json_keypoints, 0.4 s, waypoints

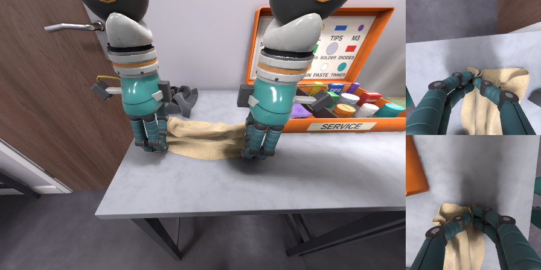R 380 -99 18, 1 1 -100, -100 7 -1, 0, tips 0 -11 146, 12 6 147, -12 5 147. L 402 94 18, 0 0 -100, 99 -11 0, 0, tips 0 9 146, 12 -9 147, -12 -5 147. Base. Head 0 42. Camera 191 0 228, 74 0 -67, 0 -100 0
{"right": {"points": [379.5, -100.0, 137.6, 390.4, -100.1, 17.7, 370.5, -98.6, 17.5], "thumb": [0.0, -11.5, 145.7], "index": [11.5, 5.7, 146.7], "middle": [-11.5, 4.7, 146.9]}, "left": {"points": [401.6, 94.4, 137.8, 411.5, 92.8, 17.8, 391.6, 95.1, 17.8], "thumb": [0.0, 9.4, 146.4], "index": [11.5, -9.4, 146.8], "middle": [-11.5, -5.1, 147.1]}, "base": [0.0, 0.0, 0.000], "head": [0.001, 0.734]}

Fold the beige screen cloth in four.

{"right": {"points": [381.3, -100.6, 135.5, 391.7, -101.0, 15.5, 371.8, -99.4, 15.4], "thumb": [0.0, 5.0, 137.6], "index": [11.5, -7.8, 140.5], "middle": [-11.5, -9.1, 140.6]}, "left": {"points": [402.1, 95.4, 134.3, 412.1, 93.9, 14.3, 392.2, 96.0, 14.3], "thumb": [0.0, -15.1, 133.3], "index": [11.5, 9.3, 138.6], "middle": [-11.5, 11.5, 138.1]}, "base": [0.1, 0.4, 0.000], "head": [-0.002, 0.734]}
